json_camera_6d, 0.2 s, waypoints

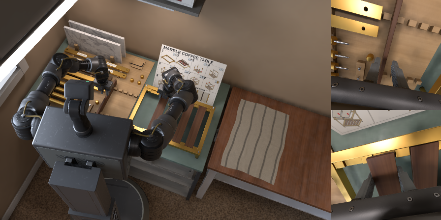R -5 -72 2064, -16 42 89, 92 38 -1, 49. L -373 -108 2034, -6 49 87, 94 32 -12, 26. Base. Camera 1849, 5 -49 -87
{"right": {"position": [-0.005, -0.072, 2.064], "rotation": [0.345, -0.823, 0.452, 0.925, 0.380, -0.014], "gripper": 0.049}, "left": {"position": [-0.373, -0.108, 2.034], "rotation": [0.343, -0.808, 0.479, 0.938, 0.325, -0.124], "gripper": 0.026}, "base": [0.000, 0.000, 0.000]}

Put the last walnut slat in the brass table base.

{"right": {"position": [-0.004, -0.069, 2.067], "rotation": [0.345, -0.821, 0.455, 0.924, 0.381, -0.013], "gripper": 0.040}, "left": {"position": [-0.373, -0.101, 2.047], "rotation": [0.343, -0.808, 0.479, 0.938, 0.325, -0.124], "gripper": 0.026}, "base": [0.000, 0.000, 0.000]}
